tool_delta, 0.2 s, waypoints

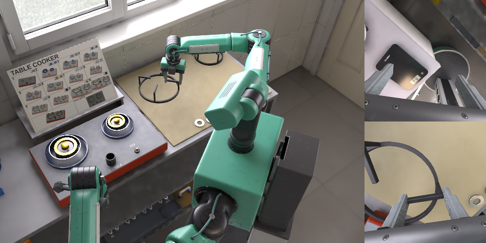R -4 1276 1388, 1 100 0, 98 -1 -17, 60. L -233 1106 577, 0 100 0, 36 0 93, 110. Base. Camera 1428, 2 75 66, 100 -3 0

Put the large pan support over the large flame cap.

R455521483501499500490 L500500500500500500500 B500500500
